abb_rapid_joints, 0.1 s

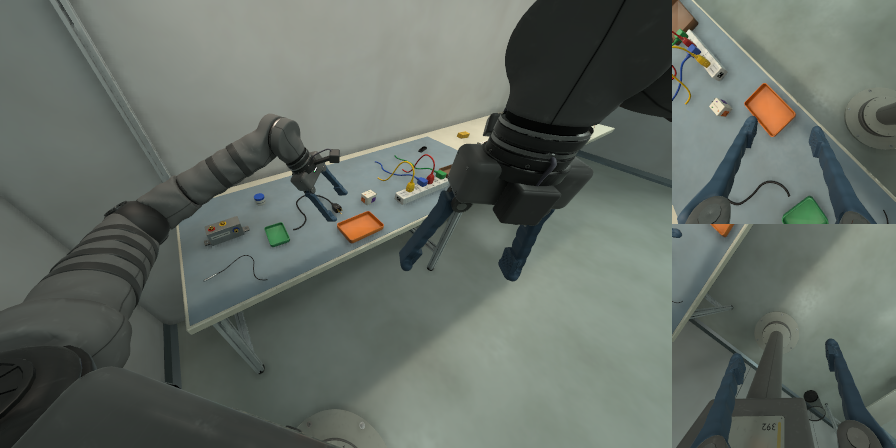R joints 113 34 -76 124 -102 124 -136, 327 -94 334, 0 0 -100, 14 -99 0, 124. L joints 68 44 -56 97 -124 95 -82, 607 155 173, 23 -46 -85, -94 10 -31, 82. Camera 100 21 589, 70 19 -69, 26 -97 0
T_ROB_R: MoveAbsJ [113.4,33.9,-76.1,124.1,-101.8,124.5,-136.2], vmax, fine, tool0;
T_ROB_R: g_MoveTo 124.0;
T_ROB_L: MoveAbsJ [67.6,44.1,-55.9,97.3,-123.9,95.0,-82.2], vmax, fine, tool0;
T_ROB_L: g_MoveTo 82.0;

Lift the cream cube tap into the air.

T_ROB_L: MoveAbsJ [63.6,40.6,-53.1,93.2,-127.5,88.2,-71.2], vmax, fine, tool0;
